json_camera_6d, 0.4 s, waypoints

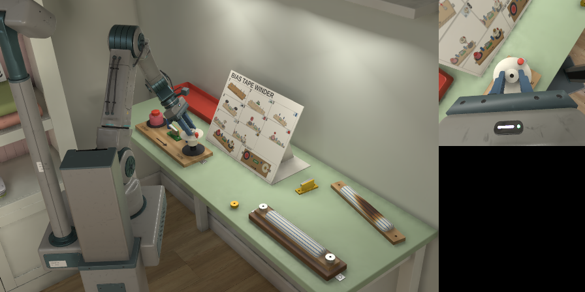R -110 -62 2065, 55 78 30, -31 52 -80, 29. Base. Camera 1141, -6 -85 -53
{"arm": {"position": [-0.110, -0.062, 2.065], "rotation": [0.777, -0.348, -0.525, -0.305, 0.521, -0.797], "gripper": 0.029}, "base": [0.000, 0.000, 0.000]}

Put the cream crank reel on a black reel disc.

{"arm": {"position": [-0.109, -0.057, 2.068], "rotation": [0.777, -0.347, -0.525, -0.305, 0.522, -0.797], "gripper": 0.019}, "base": [0.000, 0.000, 0.001]}
